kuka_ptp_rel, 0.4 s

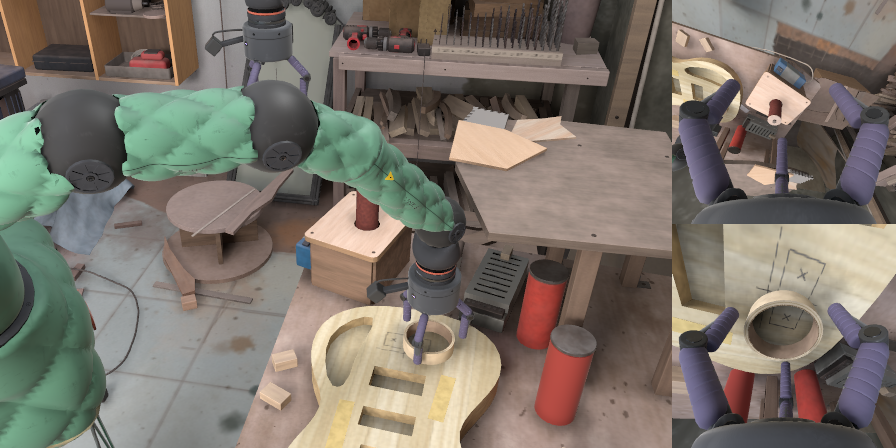R joints 16 63 13 56 -26 43 2, 659 -301 63, 4 3 -100, 0 100 2, 102. L joints -14 37 5 83 -22 63 26, 589 83 372, 0 0 -100, 0 100 0, 102. Torso joints 202. Camera 69 -880 812, 48 69 -54, 82 -57 0

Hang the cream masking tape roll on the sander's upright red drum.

R: PTP_REL {A1 0.03, A2 -0.32, A3 0.37, A4 0.39, A5 -0.49, A6 -0.67, A7 0.46}
R: GRIP(77.9)
